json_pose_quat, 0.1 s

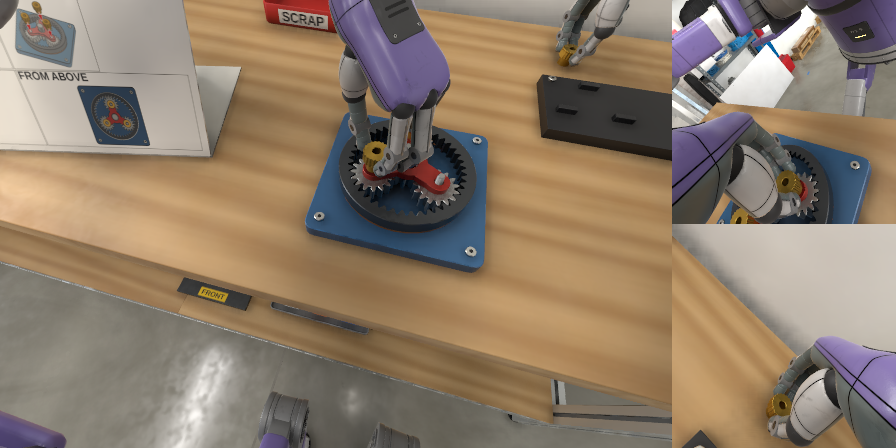R 749 -215 23, 0 0 -100, 97 24 0, 20, tips 15 29 124, 23 65 125, 6 64 125, -10 42 56. L 413 36 70, 1 -1 -100, 59 81 0, 20, tips 15 -29 124, 24 -63 126, 6 -63 125, -11 -43 56. Base. Head 15 60. Camera 189 17 302, 49 13 -86, 26 -96 0
{"right": {"position": [0.749, -0.215, 0.023], "rotation": [0.000, 0.617, 0.787, -0.002], "gripper": 0.020, "thumb": [0.015, 0.029, 0.124], "index": [0.023, 0.065, 0.125], "middle": [0.006, 0.064, 0.125], "ring": [-0.010, 0.042, 0.056]}, "left": {"position": [0.413, 0.036, 0.070], "rotation": [0.004, 0.309, 0.951, -0.002], "gripper": 0.020, "thumb": [0.015, -0.029, 0.124], "index": [0.024, -0.063, 0.126], "middle": [0.006, -0.063, 0.125], "ring": [-0.011, -0.043, 0.056]}, "base": [0.000, 0.000, 0.000], "head": [0.267, 1.043]}

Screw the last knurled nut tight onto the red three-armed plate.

{"right": {"position": [0.748, -0.214, 0.023], "gripper": 0.005, "thumb": [0.016, 0.039, 0.121], "index": [0.023, 0.059, 0.123], "middle": [0.006, 0.059, 0.123]}, "left": {"position": [0.413, 0.037, 0.070], "rotation": [-0.001, 0.309, 0.951, -0.002], "gripper": 0.005, "thumb": [0.015, -0.037, 0.122], "index": [0.023, -0.054, 0.124], "middle": [0.006, -0.057, 0.123]}}
